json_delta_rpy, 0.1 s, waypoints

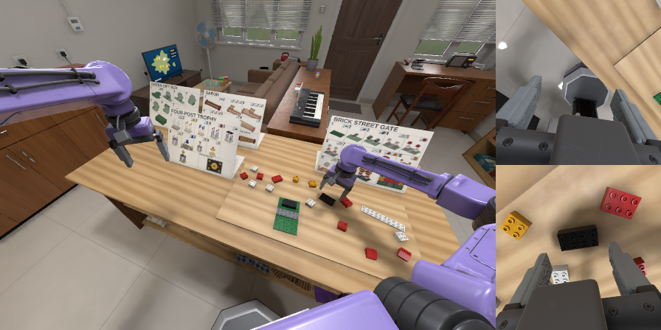R 455 -482 83, 0 0 -100, -83 -56 0, 77. L 560 178 335, 0 0 -100, 0 -100 0, 94. Base. Camera 129 -21 670, 69 -18 -70, -25 -97 0

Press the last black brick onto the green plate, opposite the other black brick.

{"right": {"position": {"x": 2.7, "y": -0.9, "z": -53.1}, "rotation": {"roll": 0.0, "pitch": 0.1, "yaw": -0.9}}, "left": {"position": {"x": 0.2, "y": 0.0, "z": -0.1}}, "base": {"forward": 0.2, "left": 0.0, "turn_left": 0.0}}
